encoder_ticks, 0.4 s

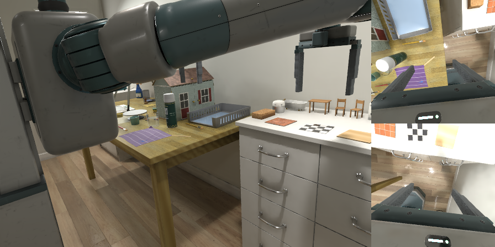R joints 103 48 -92 87 -82 98 -141, 656 -355 359, 0 0 -100, 0 -100 0, 128. L joints 103 41 -91 87 99 -98 46, 665 283 368, 0 0 -100, 0 -100 0, 128. Torso joints 667. Base. Camera -64 -670 484, 55 79 -27, 80 -59 -9
3224,2598,998,3034,1119,3163,442,128,3223,2519,1009,3032,3178,933,2568,128,667,0,0,2048

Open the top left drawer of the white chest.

3211,2659,996,3243,1124,3132,768,44,3190,2454,966,3164,3012,998,2591,53,667,0,0,2048
